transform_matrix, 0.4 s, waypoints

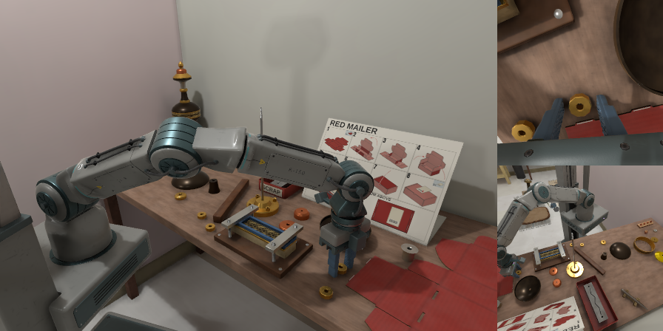R 151 -669 15, -1 1 -100, 77 -64 -1, 42. Base. Camera -451 -653 528, 87 29 -40, 31 -95 -3
matrix: 0.638 0.770 -0.005 0.151 0.770 -0.638 0.007 -0.669 0.002 -0.008 -1.000 0.015; gripper: 0.042
base: 0.000 0.000 0.000

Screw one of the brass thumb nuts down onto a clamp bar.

matrix: 0.632 0.775 -0.005 0.151 0.775 -0.632 0.006 -0.669 0.002 -0.007 -1.000 0.015; gripper: 0.002
